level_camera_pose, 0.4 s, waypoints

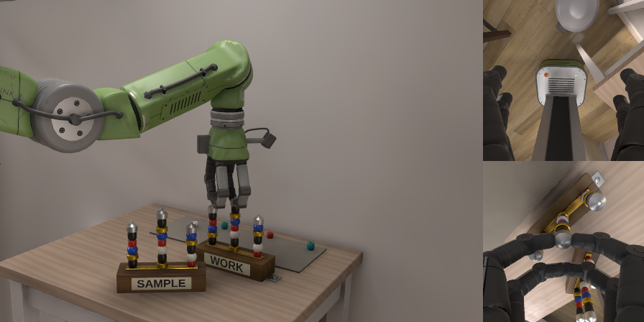R -21 311 940, 0 100 -1, 30 -1 -95, 13, tips 19 -14 131, 18 15 130, -18 5 129, -18 -5 129. L -562 266 1033, 0 100 0, 98 0 18, 126, tips 18 74 147, 18 -74 147, -18 -74 147, -18 74 147. Base. Camera 1253, 1 23 97, 100 -3 0
R495578485500600499530499405013t500500500i500500500m500500500r500500500 L360567508500600500598500518126t500500500i500500500m500500500r500500500 B500500500

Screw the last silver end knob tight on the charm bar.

R495578488500600500460500408000t500514490i500478487m500480486r500519486
